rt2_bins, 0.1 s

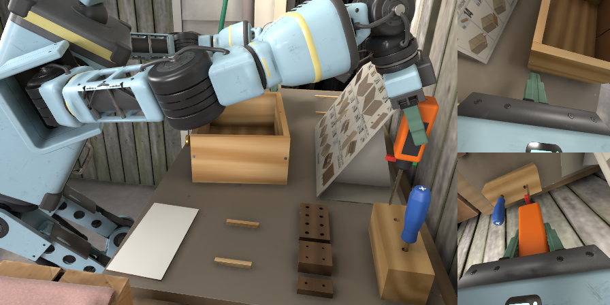R 679 -531 283, 41 -16 -90, 49 87 7, 42. L 649 114 129, -15 -59 -79, -97 25 0, 0. Base. Camera 242 -1042 551, 19 87 -46, 98 -22 0

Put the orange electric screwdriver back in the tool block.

0 129 127 125 125 127 130 180 128 128 128 128 128 128 255 128 128 128
